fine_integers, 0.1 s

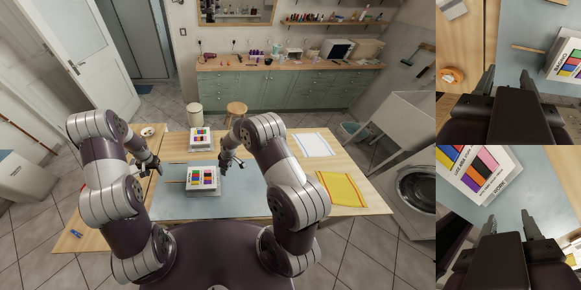R 434 -63 167, 2 0 -100, 85 -53 2, 56. L 420 321 173, -1 0 -100, 1 -100 0, 56. Base. Camera 20 -1 857, 65 -2 -76, -3 -100 0
43361,-6292,16655,27361,15198,265,5572,42035,32079,17257,31401,84,-95,5628,0,0,0

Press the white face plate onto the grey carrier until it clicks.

43146,-9150,16760,29640,10105,93,5572,42017,32098,17252,31416,84,-93,5628,-8,15,1
